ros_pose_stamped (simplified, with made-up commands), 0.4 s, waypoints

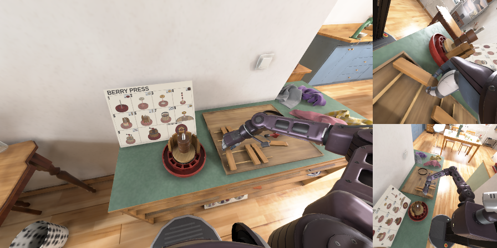R 406 -275 850, 9 0 -100, 0 100 0, 13, tips 13 21 105, 13 57 105, 6 37 59, -8 35 53, -18 33 48. Base. Camera 129 -18 1378, 67 -13 -74, -19 -98 0
pose: {position: {x: 0.4062, y: -0.2748, z: 0.8504}, orientation: {x: -0.002, y: 0.999, z: 0.001, w: 0.046}}
gripper: {position: 0.0131}
thumb: {thumb_x: 0.0127, thumb_y: 0.0209, thumb_z: 0.1046}
index: {index_x: 0.0127, index_y: 0.0568, index_z: 0.1051}
middle: {middle_x: 0.0055, middle_y: 0.0366, middle_z: 0.0593}
ring: {ring_x: -0.0082, ring_y: 0.0346, ring_z: 0.0526}
little: {little_x: -0.0177, little_y: 0.0328, little_z: 0.0479}
base: {forward: 0.0000, left: 0.0000, turn_left: 0.000}

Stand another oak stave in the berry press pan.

pose: {position: {x: 0.3774, y: -0.2740, z: 0.9134}, orientation: {x: -0.002, y: 0.998, z: 0.000, w: 0.068}}
gripper: {position: 0.0091}
thumb: {thumb_x: 0.0128, thumb_y: 0.0229, thumb_z: 0.1035}
index: {index_x: 0.0129, index_y: 0.0537, index_z: 0.1053}
middle: {middle_x: 0.0054, middle_y: 0.0365, middle_z: 0.0596}
ring: {ring_x: -0.0082, ring_y: 0.0342, ring_z: 0.0529}
little: {little_x: -0.0175, little_y: 0.0328, little_z: 0.0483}
